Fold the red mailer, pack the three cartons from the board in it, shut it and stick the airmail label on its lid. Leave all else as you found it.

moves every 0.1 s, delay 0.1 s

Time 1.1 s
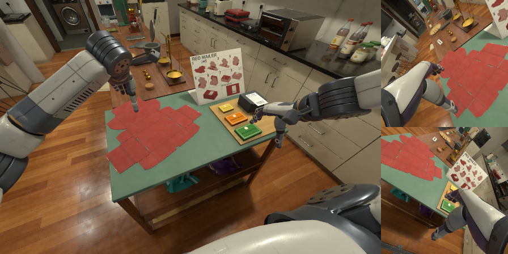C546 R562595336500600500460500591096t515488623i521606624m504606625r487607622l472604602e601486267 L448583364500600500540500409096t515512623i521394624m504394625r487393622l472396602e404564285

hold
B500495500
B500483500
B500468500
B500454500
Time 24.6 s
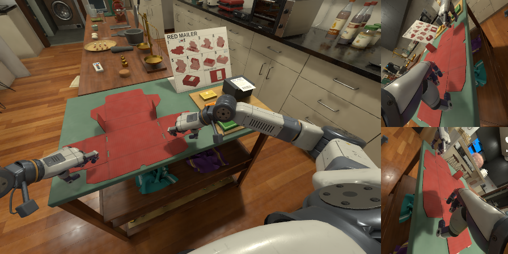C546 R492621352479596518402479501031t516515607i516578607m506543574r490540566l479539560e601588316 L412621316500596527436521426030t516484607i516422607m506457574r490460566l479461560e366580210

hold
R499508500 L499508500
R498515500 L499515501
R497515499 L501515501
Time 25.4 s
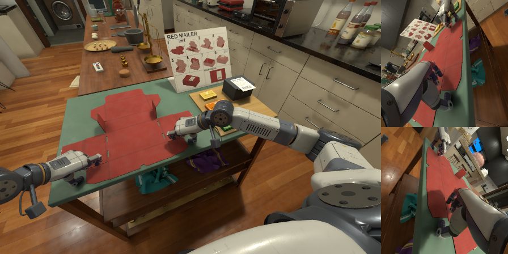C546 R490626352480596517402479501031t515515607i516578607m506543574r490540566l479539560e600591315 L412626317500596527436521426030t516484607i516422607m506457574r490460566l479461560e367582211

R494501498 L506502503
L504501502
R497500499t502501500 L503500501
R497498499 L503498501
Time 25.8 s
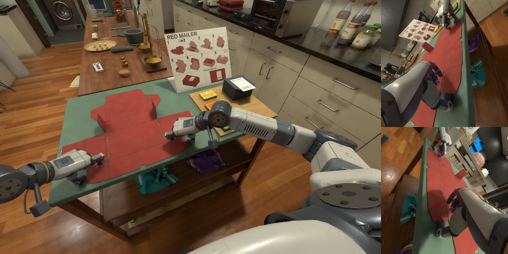C546 R489626351480596518402479501032t515514607i516578607m506543574r490540566l479539560e598592316 L414626317500596527436520426031t515485607i516422607m506457574r490460566l479461560e367583213

R496497498t502502499 L503497502t501499500
R496495498 L504494502
R495492497t502503498 L505492502t502498499
R495491497t503503498 L506491502
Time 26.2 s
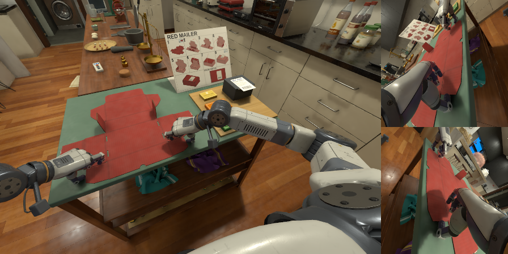C546 R489625350480596517402480501032t515514608i516578607m506543574r490540566l479539560e598591316 L414625317500596526436520426032t514487608i516422607m506457574r490460566l479461560e367583213

R494491497 L507491502t504496498
R493490496t504504498 L508489502
R492488496 L509488503t505495497
R491487495 L510488503t506494497
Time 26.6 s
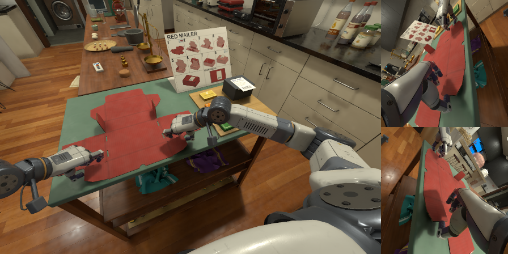C546 R488621350480596518402480501032t514514608i516578607m506543574r490540566l479539560e597591317 L415621318499596527435520426033t513487608i516422607m506457574r490460566l479461560e367582214

R491488495t504505497 L510488504
R493494496 L509493503t506495497
R495500498t505503498 Lt506496497
Lt506497498
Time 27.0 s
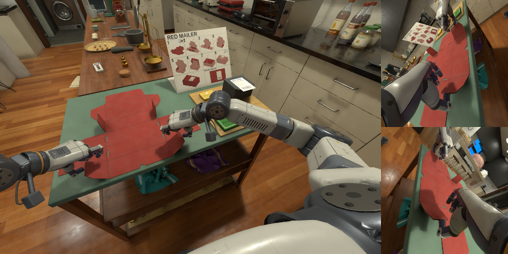C546 R486616350480596518402480501029t515517606i516578607m506543574r490540566l479539560e596590320 L417616319499596527435520426029t514483607i516422607m506457574r490460566l479461560e366581216

Rt505501499
Rt505500499 Lt506500499
R496504498 L506505502t507501499
R493501497t505499499 L508502503
